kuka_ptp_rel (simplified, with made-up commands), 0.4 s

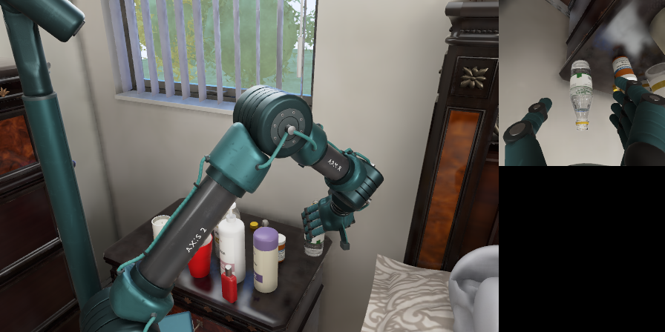R joints -12 37 101 -38 24 -138, 574 315 903, 6 59 -81, -99 13 2, 95, tips 0 -57 145, 35 55 147, 12 56 147, -12 55 147, -35 55 147. Camera 125 -502 1508, 23 88 -41, 96 -26 -2

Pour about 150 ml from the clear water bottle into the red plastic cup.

PTP_REL {A1 -0.57, A2 0.67, A3 -0.34, A4 0.33, A5 -0.51, A6 0.15}
GRIP(91.2)
SET_thumb({thumb_x 0.0, thumb_y 3.5, thumb_z 0.1})
SET_index({index_x 0.0, index_y -1.7, index_z 0.1})
SET_middle({middle_x 0.0, middle_y -2.3, middle_z 0.0})
SET_ring({ring_x 0.0, ring_y -3.7, ring_z 0.1})
SET_little({little_x 0.0, little_y -3.7, little_z 0.1})
